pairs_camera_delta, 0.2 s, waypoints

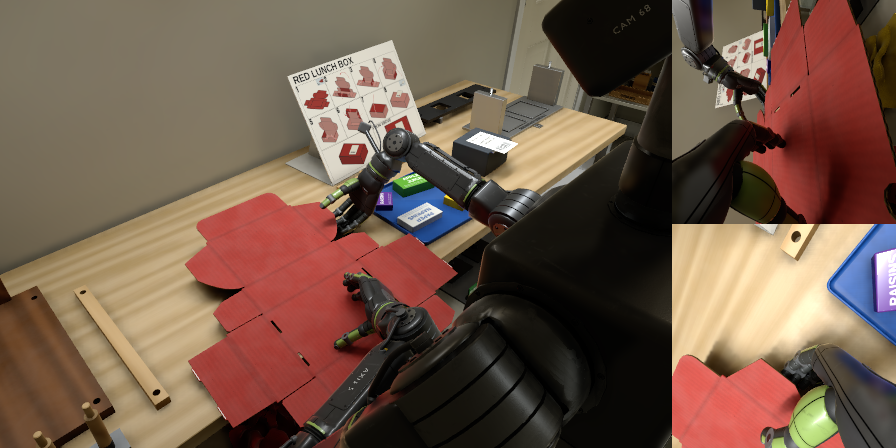R -20 -25 1114, -82 53 -21, 9 47 88, 60, tips 14 9 125, 21 84 125, 4 84 125, -12 85 122, -28 86 109. L 24 169 910, -66 37 65, -28 69 -67, 96, tips 14 13 123, 21 -97 126, 4 -106 125, -13 -107 122, -28 -104 102. Base. Camera 1482, -3 -81 -58

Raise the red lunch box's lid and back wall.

R: position x=-19 y=+9 z=-31 rotation rx=+3.8 ry=-3.0 rz=+0.0 grip=-1 thumb thumb_x=+0 thumb_y=+0 thumb_z=+0 index index_x=+0 index_y=+0 index_z=+0 middle middle_x=+0 middle_y=-1 middle_z=+0 ring ring_x=+0 ring_y=+0 ring_z=+0 | L: position x=-2 y=+5 z=+4 rotation rx=-6.0 ry=+2.9 rz=-4.9 thumb thumb_x=+12 thumb_y=-2 thumb_z=+1 index index_x=+0 index_y=+2 index_z=+1 ring ring_x=+0 ring_y=+0 ring_z=+0 | base forward=+0 left=+0 turn_left=-0.1
